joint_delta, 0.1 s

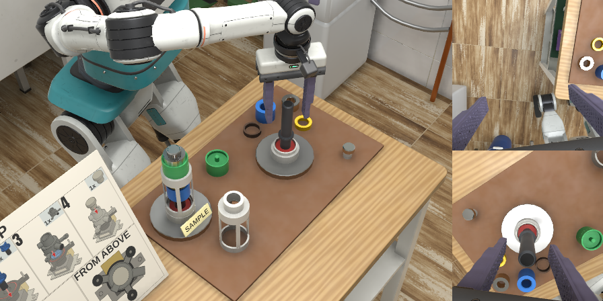R joints 123 23 -119 88 -59 79 -73, 488 -116 149, 0 0 -100, -80 -60 0, 67. L joints 121 46 -95 99 114 -103 55, 430 220 242, 0 0 -100, 0 -100 0, 128. Torso joints 303. Base. Camera 864 -1067 1191, -32 58 -75, 89 46 -2

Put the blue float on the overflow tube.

R532490490497531507538500 L502500501498501498500500 T498 B500500500
